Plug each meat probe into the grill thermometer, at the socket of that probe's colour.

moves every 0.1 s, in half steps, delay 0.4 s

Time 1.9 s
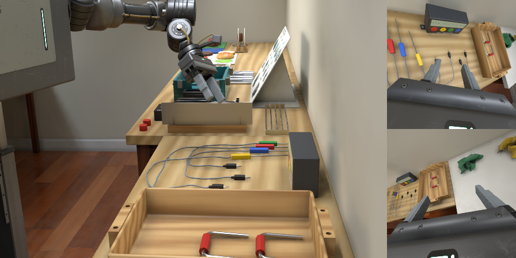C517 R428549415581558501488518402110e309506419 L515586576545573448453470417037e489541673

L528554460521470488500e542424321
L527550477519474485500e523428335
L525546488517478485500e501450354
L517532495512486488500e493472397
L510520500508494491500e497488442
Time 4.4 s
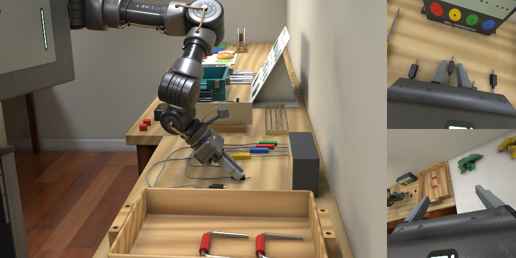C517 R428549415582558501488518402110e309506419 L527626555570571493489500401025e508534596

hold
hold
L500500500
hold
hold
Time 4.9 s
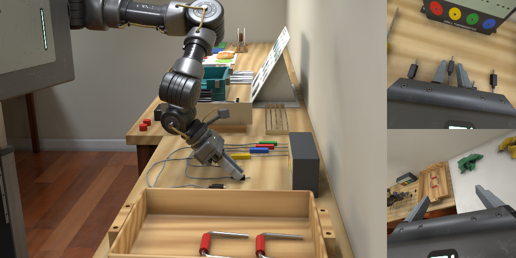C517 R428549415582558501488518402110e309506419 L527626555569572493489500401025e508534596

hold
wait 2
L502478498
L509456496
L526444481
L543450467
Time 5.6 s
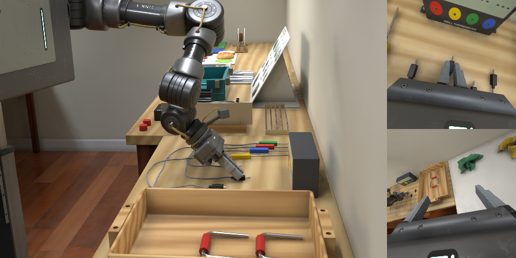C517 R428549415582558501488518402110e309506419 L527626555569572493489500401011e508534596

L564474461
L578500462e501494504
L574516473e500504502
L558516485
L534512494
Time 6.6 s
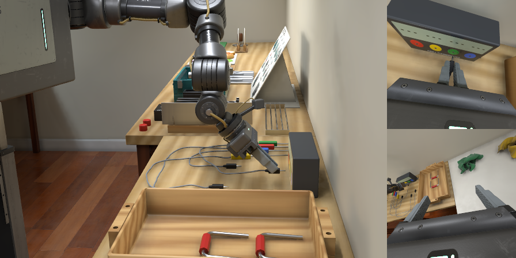C517 R428549415582558501488518402110e309506419 L548618545569572493489500401011e509527598

hold
L506498501
L512498500
L516498499
L519500497
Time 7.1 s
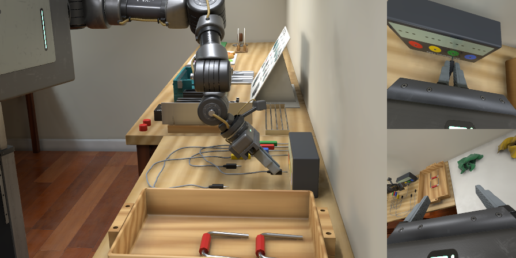C517 R428549415582558501488518402110e309506419 L549619545569572493489500401011e509527598

L521500498
L527500497
L533500498
L537500497
L537500497
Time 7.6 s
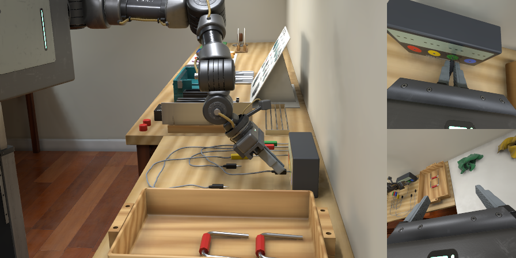C517 R428549415582558501488518402110e309506419 L552619545569572493489500401011e509527598

hold
hold
L515500499
L502500500
L498500502
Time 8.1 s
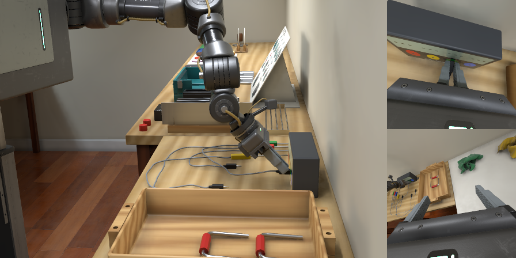C517 R427549415582558501488518402110e309506419 L554619545567574493489501401011e508527598

L496500501
hold
hold
hold
hold
L496500499500500500515
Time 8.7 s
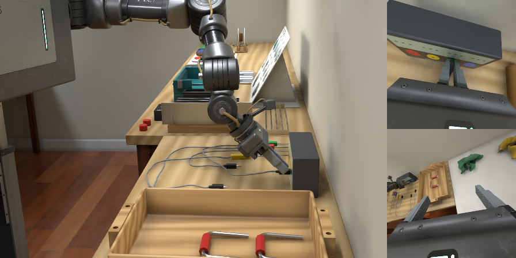C517 R428549415582558501488518402110e309506419 L554619545569572492489500401011e509527599

hold
hold
hold
hold
hold
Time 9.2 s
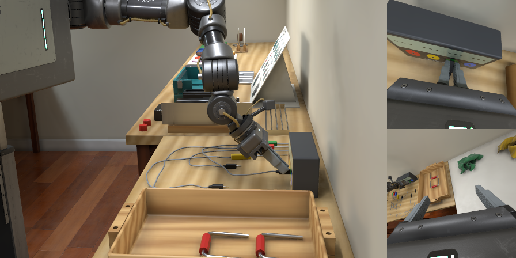C517 R428549415582558501488518402110e309506419 L554619545569572492489500401011e509527599

hold
L500498502
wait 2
L500500500
L498498502
L482486507
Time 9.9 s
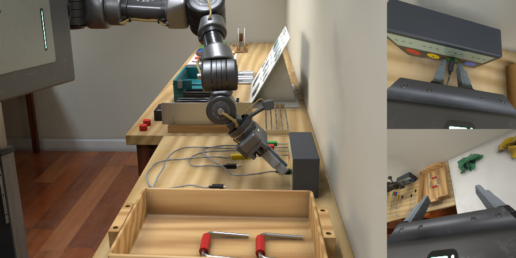C517 R428549415582558501488518402110e309506419 L553619545569572492489500401026e509527599

L464472518500500500503e504474511
L444466536
L432470558500500500507
L429480574
L429492582500500502503e504488542
L433506587
L435514585
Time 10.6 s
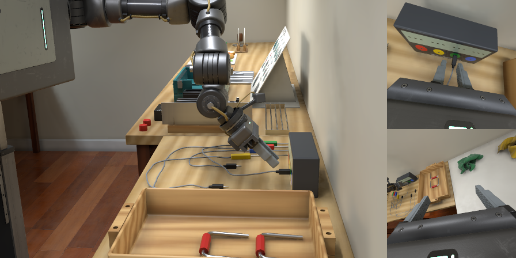C517 R428549415582558501488518402110e309506419 L547614549569572492489500401029e509523601

L446522569502498502500
L460528549
L476524528
L488516512
L495508503
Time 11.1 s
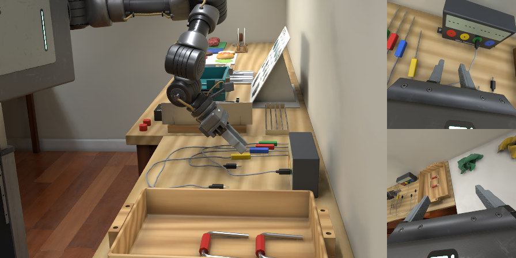C517 R428549415582558501488518402110e309506419 L527613571568572492489499401036e510523613

hold
hold
hold
L500518500500500500495
L498536500500498500490
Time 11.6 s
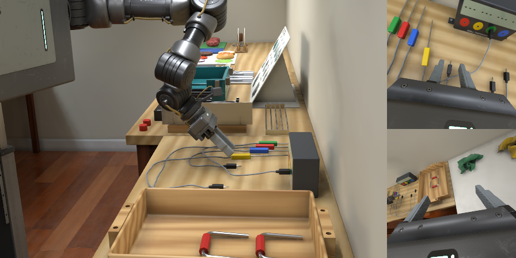C517 R428549415582558501488518402110e309506419 L523617576568573492489500401036e510526613

L500542500
L500536500500500500490
L500522500500500500500
L498512502
hold
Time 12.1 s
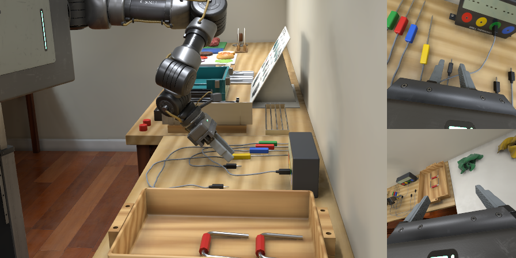C517 R428549415582558501488518402110e309506419 L522622576568573493490500400027e510529612

hold
hold
L500500500500500500475
hold
hold
hold
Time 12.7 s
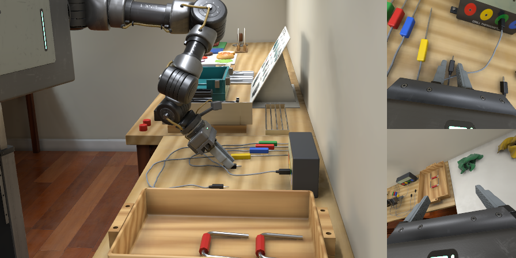C517 R428549415582558501488518402110e309506419 L522626576568573493490500400025e510534613

hold
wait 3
L503478493e502478488
L508458479
L517450452
L524456429
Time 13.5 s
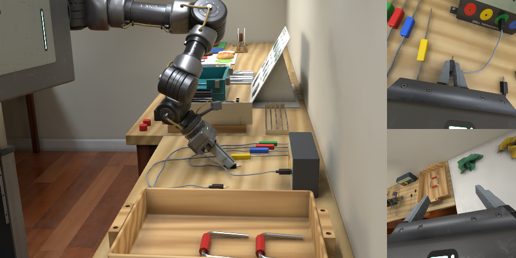C517 R428549415582558501488518402110e309506419 L522626576568573493490500400011e510534613

L529466412
L534480407
L539492404500502500500
L544500409e490496447
L551508412
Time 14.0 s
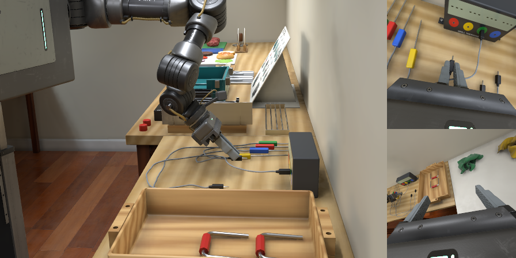C517 R428549415582558501488518402110e309506419 L526616565568573494490500400011e510526606

L558512421498502500500
L556516441
L549514467
L536510484
L519506495
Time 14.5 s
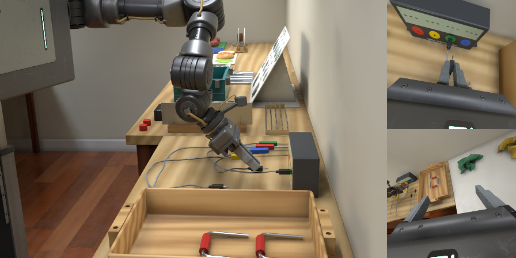C517 R428549415582558501488518402110e309506419 L539616539568573493490501401011e507526590

hold
L502502502
hold
hold
hold
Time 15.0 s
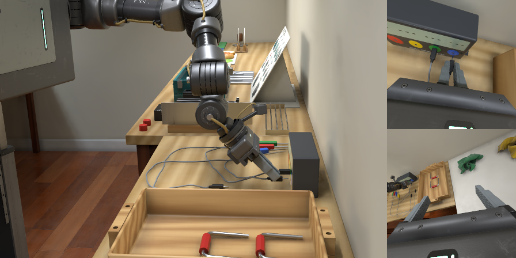C517 R428549415582558501488518402110e309506419 L547619534568573492489500401011e506528588

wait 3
L504500499
L510500500
L515500499
L518498499
L521498498
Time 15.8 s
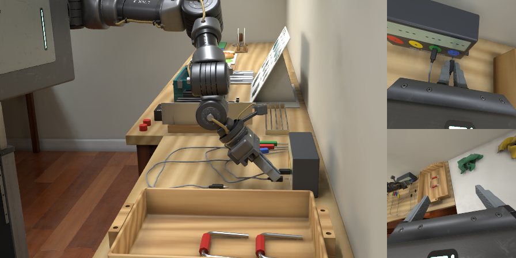C517 R428549415582558501488518402110e309506419 L547619534568573492489500401011e506528588

L525500497
L529500497
L531500496
L529500497
L529500497499500496500
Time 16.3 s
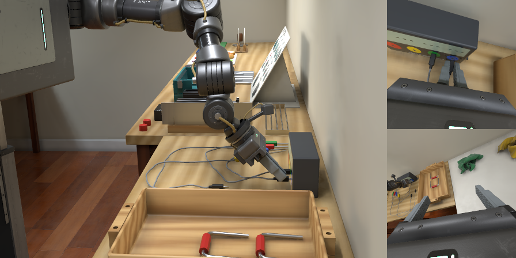C517 R428549415582558501488518402110e309506419 L551619534567573493489500401011e506528588

hold
hold
hold
L515500499
L502500500
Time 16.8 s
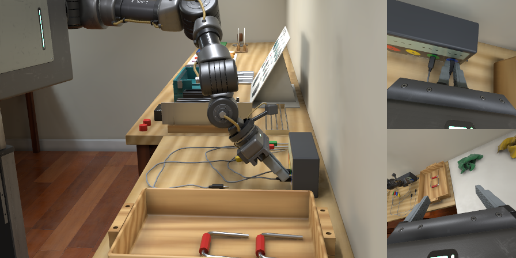C517 R427549415582558501488518402110e309506419 L552619534566575493489501401011e506529588

L498500502
L496500501
hold
hold
hold
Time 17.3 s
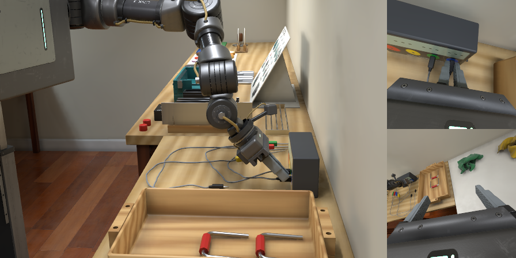C517 R428549415582558501488518402110e309506419 L552619534567573492489500401011e506529588

hold
L496498501500500500515
hold
hold
hold
L498500500
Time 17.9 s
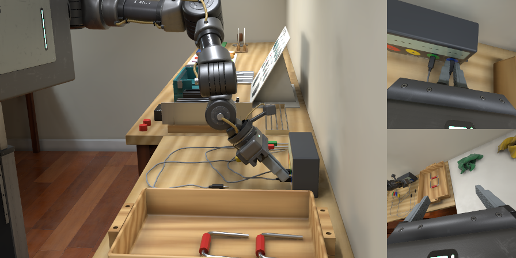C517 R428549415582558501488518402110e309506419 L552619534568573492489500401011e506529588

hold
hold
hold
hold
L483484503
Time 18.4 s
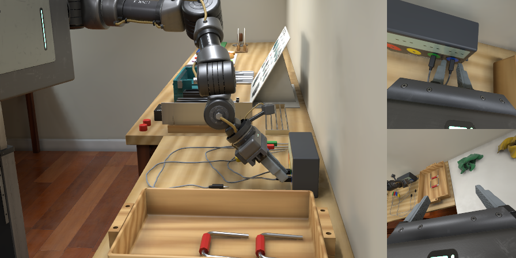C517 R428549415582558501488518402110e309506419 L552619534568573492489500401026e506529588

L462472507500500500503e502474500
L439466511
L420468513500498500507
L409478517e494484478
L403488518500498500503e485472450
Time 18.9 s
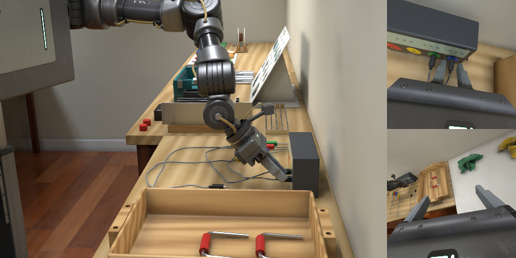C517 R428549415582558501488518402110e309506419 L551618534568573492489500401026e506528589

L404502521e472464423
Re500498500 L406514521502496498500e457470406
L423522520e456486408
L447524512e463498428
L470524511e478508457
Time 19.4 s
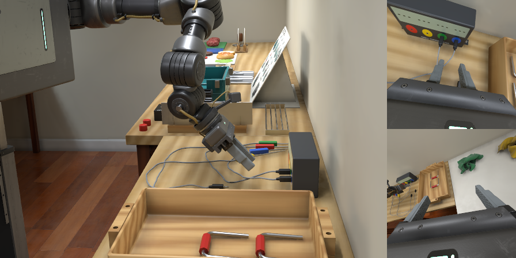C517 R428549415582558501488518402110e309506419 L528611538568573492489499401036e503519580

L487516506
L495508503
hold
hold
hold
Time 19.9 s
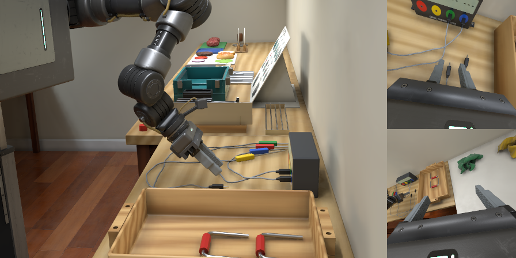C517 R428549415582558501488519402110e309506419 L513616541569572494491500400036e496518566

hold
L500518500500500500495
L500536500500500500490
L500542500
L500534498500500500489
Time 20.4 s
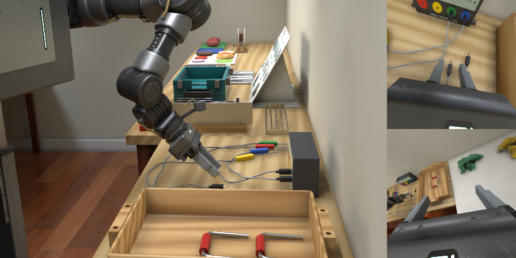C517 R428549415582558501488518402110e309505419 L512617542569572494491500400036e496519565

L500522500
L500512500
hold
hold
hold
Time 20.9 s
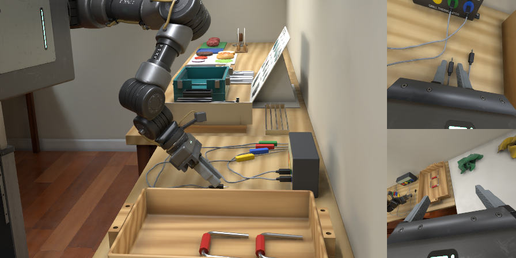C517 R428549415582558501488518402110e309505419 L513625542569572494491500400025e495526565

L500500500498502500475
hold
L500500502500500500500
hold
hold
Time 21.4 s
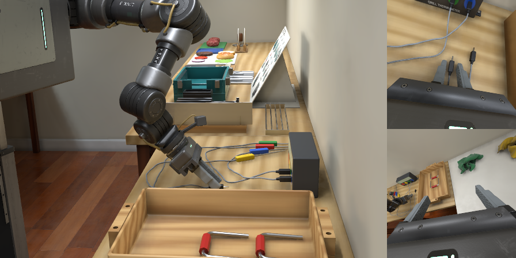C517 R428549415582558501488518402110e309505419 L513626541569572494491500400025e495527565

hold
L506476503
L517454509
L542446526
L563454543
L582470550500502500500e551478616
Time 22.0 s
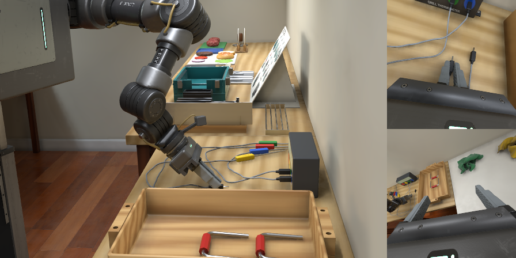C517 R428549415582558501488518402110e309505419 L513626542569572494491500400011e496527565

L592488550e552512644
L601504548e542538653
L600512539498502500500e531542638
L587516527e513540602
L565512510e503534562
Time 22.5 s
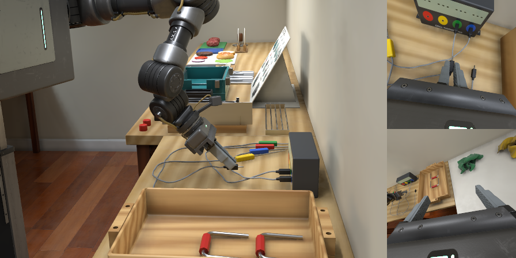C517 R428549415582558501488519402110e309506419 L524615549569572494490501400011e503517580

L538510501e502526533
L519506497
L508502500
L502502500
hold
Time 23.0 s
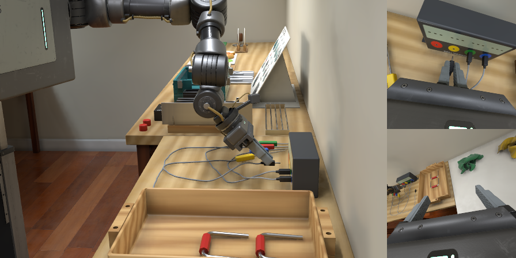C517 R428549415582558501488518402110e309506419 L548618557569572493489500401011e510527611

hold
hold
L504500499
L509500498
L515500499
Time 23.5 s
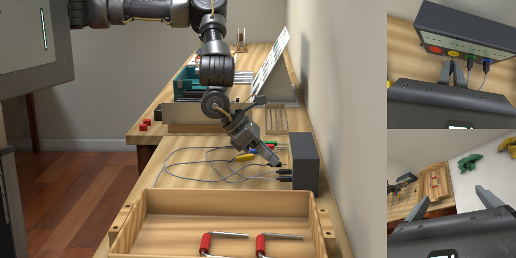C517 R428549415582558501488518402110e309506419 L550619557569572492489500401011e510528612

L518500499
L523500498
L525498499500500498500
L531500498
L537500497
L535500497
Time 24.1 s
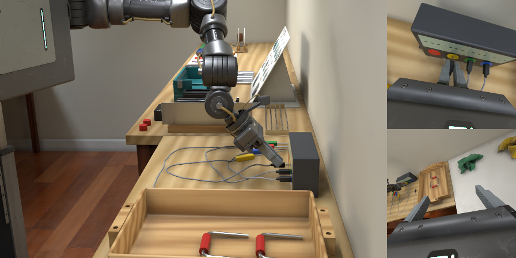C517 R428549415582558501488518402110e309506419 L553619557569572492489500401011e510528611

hold
hold
L514500501
L502500500
L498500502
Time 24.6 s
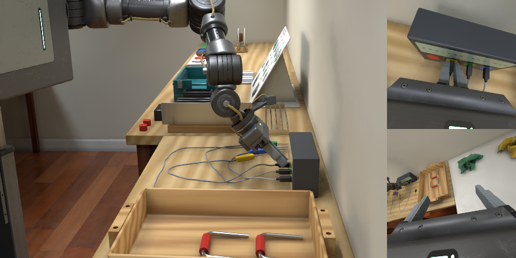C517 R427549415582558501488518402110e309506419 L555619556567573493489501401011e510528611

L496500501
hold
hold
hold
hold
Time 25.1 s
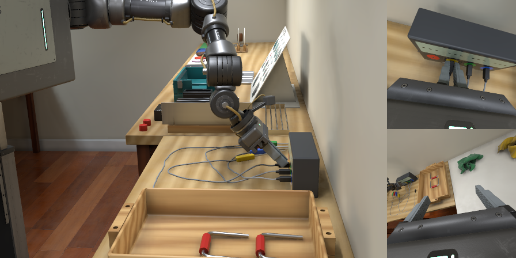C517 R429549415581558501488518402110e309506419 L555619556569572492489500401011e510528612

L496498501500500500515
hold
hold
L498498500
hold
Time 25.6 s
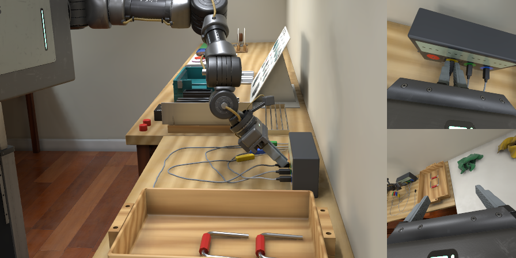C517 R428549415582558501488518402110e309506419 L555619556569572492489500401011e510528612

hold
hold
hold
L480486496
L459470488500500500503
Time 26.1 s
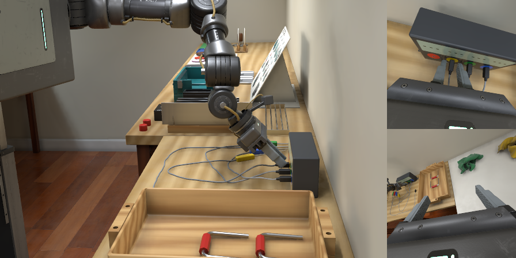C517 R428549415582558501488518402110e309506419 L555619557569572492489500401026e510528612

L439464466e498480457
L427468445500500500507
L422480430
L420492420500502498503e477498386
L422504416e463480363
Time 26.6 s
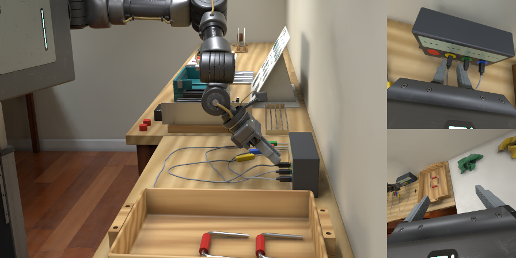C517 R428549415582558501488518402110e309506419 L549615555569572492489500401026e510527611

L430512420e451474360
L441520436500500498500e457498392
L455524457e468518433
L474522477
L489516494
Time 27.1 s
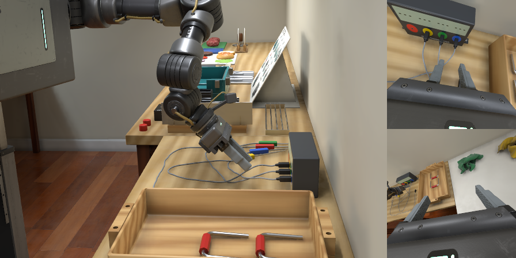C517 R428549415582558501488518402110e309506419 L527613534570571491487500401036e503522578

hold
L498502500
hold
hold
hold
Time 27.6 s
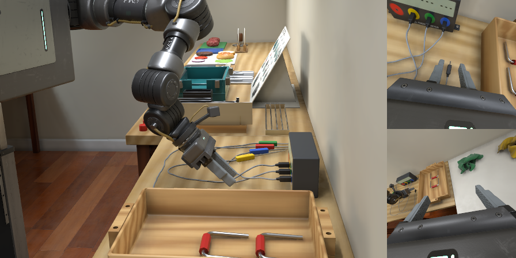C517 R428549415582558501488518402110e309506419 L521617527570571491488500401036e498526569

L502518502500502500495
L500534502500502500490
L500542502
L500534498500502500496
L500524500
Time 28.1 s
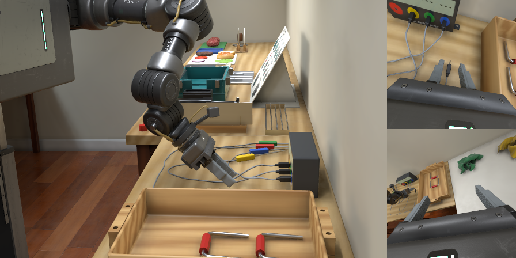C517 R428549415582558501488518402110e309506419 L521617527570571491487500401036e498526569

L500510500
hold
hold
L500500500500500500475
hold
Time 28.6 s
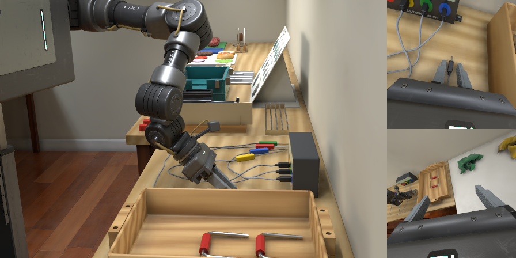C517 R428549415582558501488518402110e309506419 L521626527570571490486500401025e497532569

hold
hold
hold
hold
L504480509
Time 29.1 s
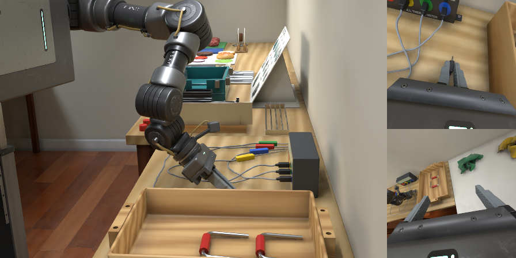C517 R428549415582558501488518402110e309506419 L521626527570571490486500401011e497533569

L510458522
L523450549
L533456573500498500500e535452564
L542468589e536456580
L547480596500496500500
L551492597e535494617
L556500592e532520642
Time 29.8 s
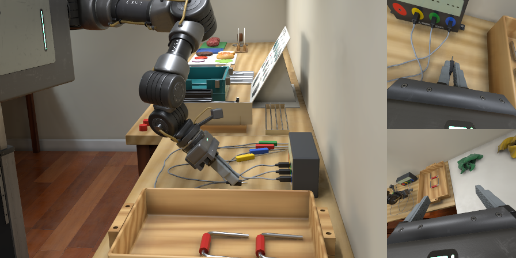C517 R428550415582558501488519402110e309506419 L524618534570571490486500401011e501527574

L563508587500498500500e517530646
L569512578e507526634
L566514557e499522604
L555514531e496516562
L537510511500500500500
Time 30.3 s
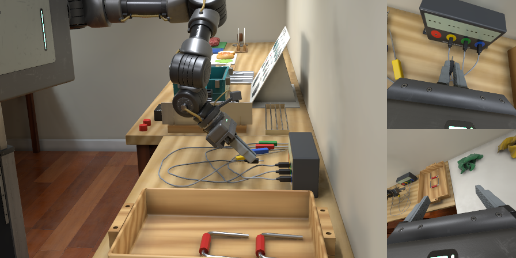C517 R428549415582558501488519402110e309506419 L539615560570571492488500401011e510524609

L520504502
L508500500
hold
L500500500
hold
